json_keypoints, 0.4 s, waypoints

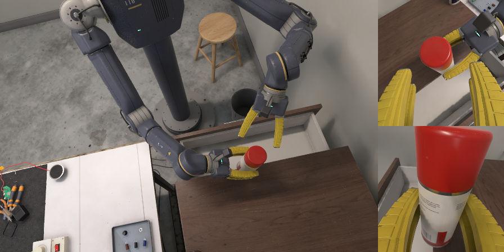R 736 79 255, 34 87 -35, 93 -36 1, 63. L 695 113 365, 46 -48 -75, -72 -69 -1, 88. Camera 863 -124 1118, -39 7 -92, 44 89 -12
{"right": {"points": [696.0, -26.2, 296.8, 697.8, 93.4, 254.3, 775.1, 63.8, 254.8]}, "left": {"points": [639.7, 170.7, 454.2, 656.1, 76.0, 364.3, 734.3, 150.8, 364.9]}}

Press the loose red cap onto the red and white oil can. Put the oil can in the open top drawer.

{"right": {"points": [646.2, -29.3, 329.9, 640.1, 61.5, 243.6, 709.2, 38.0, 244.8]}, "left": {"points": [525.7, 217.7, 377.1, 538.5, 119.9, 290.0, 620.4, 190.2, 290.0]}}
